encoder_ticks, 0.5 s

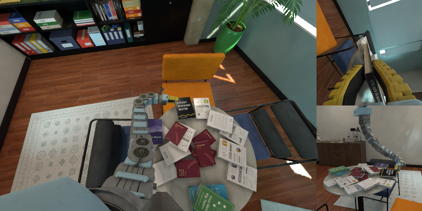R joints -36 11 -9 7 83 32 26, 635 183 810, 68 -72 -11, 7 -8 99, 13. Torso joints 286. Base. Camera 260 39 1610, 26 26 -93, 70 -71 0
1639,2175,1944,2132,2996,2414,2346,13,286,0,0,2048

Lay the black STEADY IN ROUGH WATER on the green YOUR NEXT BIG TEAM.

1606,2163,1952,2163,2902,2426,2242,4,287,0,0,2048
